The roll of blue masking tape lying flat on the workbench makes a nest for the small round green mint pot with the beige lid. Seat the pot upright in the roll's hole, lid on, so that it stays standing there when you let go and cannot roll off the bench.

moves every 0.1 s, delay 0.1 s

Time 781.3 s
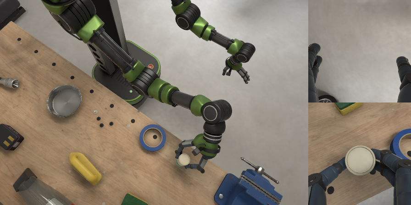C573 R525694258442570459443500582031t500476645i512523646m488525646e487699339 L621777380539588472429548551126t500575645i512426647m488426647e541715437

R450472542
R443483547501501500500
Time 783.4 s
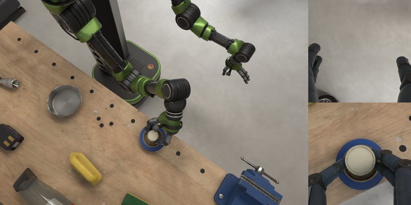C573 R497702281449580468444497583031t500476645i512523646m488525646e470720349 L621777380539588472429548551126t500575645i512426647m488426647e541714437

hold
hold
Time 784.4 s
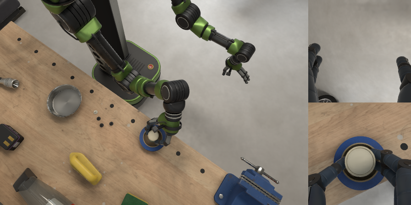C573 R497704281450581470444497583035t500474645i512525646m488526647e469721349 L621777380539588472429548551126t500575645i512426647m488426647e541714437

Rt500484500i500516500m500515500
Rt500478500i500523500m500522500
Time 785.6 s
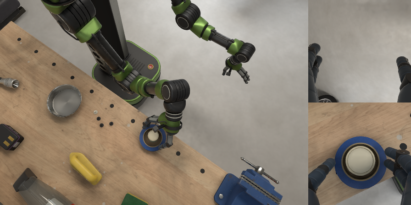C573 R498702281450581470444497583085t500448645i512550646m488550647e470720349 L621777380539588472429548551126t500575645i512426647m488426647e541714437

R513449510
R515441510
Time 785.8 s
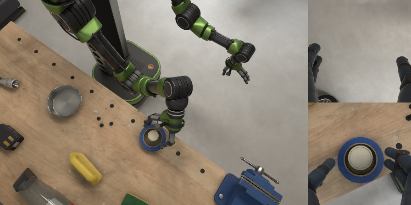C573 R500696282450581470444497583085t500448645i512550646m488551647e473717348 L621777380539588472429548551126t500575645i512426647m488426647e541714437

R513442510
R511449508
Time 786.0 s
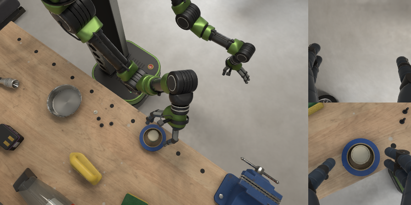C573 R502687283450581470444497583085t500448645i512550646m488551647e478712345 L621777380539588472429548551126t500575645i512426647m488426647e541714437

R507462507
R504477504
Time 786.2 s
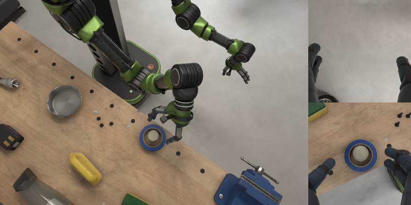C573 R504679285450581470444497583085t500448645i512550646m488551647e483707343 L621777380539588472429548551126t500575645i512426647m488426647e541714437

hold
hold
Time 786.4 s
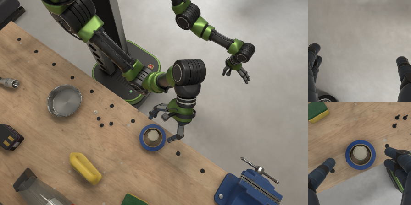C573 R505676285450581470444497583085t500448645i512550646m488551647e486704342 L621777380539588472429548551126t500575645i512426647m488426647e541714437

hold
hold
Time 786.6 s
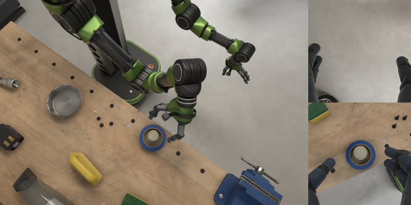C573 R505675285450581470444497583085t500448645i512550646m488551647e486703342 L621777380539588472429548551126t500575645i512426647m488426647e541714437

hold
hold
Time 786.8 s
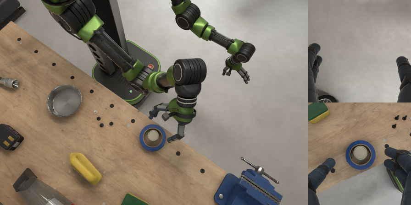C573 R505675285450581470444497583085t500448645i512550646m488551647e486703342 L621777380539588472429548551126t500575645i512426647m488426647e541714437

hold
hold
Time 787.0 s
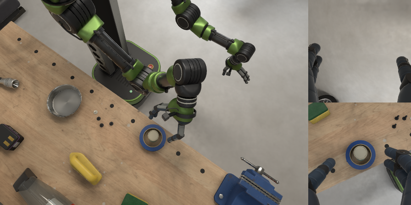C573 R505675285450581470444497583085t500448645i512550646m488551647e486703342 L621777380539588472429548551126t500575645i512426647m488426647e541714437

hold
hold
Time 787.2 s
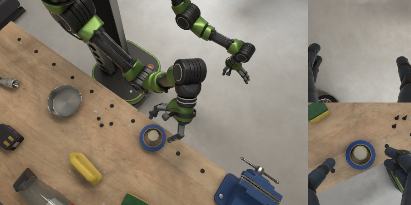C573 R505675285450581470444497583085t500448645i512550646m488551647e486703342 L621777380539588472429548551126t500575645i512426647m488426647e541714437

done
